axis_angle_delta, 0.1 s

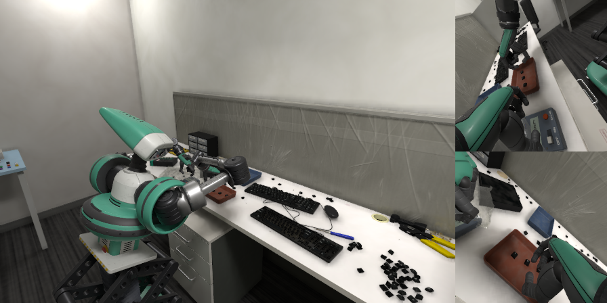R 554 33 84, 1 1 -100, 100 1 1, 10, tips 17 29 107, 17 65 108, 6 43 74, -10 40 66, -21 39 59. L 551 238 80, 0 -1 -100, -15 99 -1, 34, tips 15 -13 109, 15 -81 110, 6 -43 74, -10 -40 66, -21 -39 59. Base. Camera -301 -843 702, 71 62 -33, 65 -76 -1

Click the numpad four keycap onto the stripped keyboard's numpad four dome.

right position: 0.0 0.0 0.0; gripper: 1.0; thumb: 0.0 0.0 0.0; index: 0.0 0.0 -0.1; middle: 0.0 0.0 0.0; ring: 0.0 0.0 0.0; little: 0.0 0.0 0.0
left position: 0.0 0.0 0.0; gripper: 3.4; thumb: 0.0 0.0 0.0; index: 0.0 0.0 0.0; middle: 0.0 0.0 -0.1; ring: 0.0 0.0 0.0; little: 0.0 0.0 -0.1
base: 0.9 5.5 -0.6
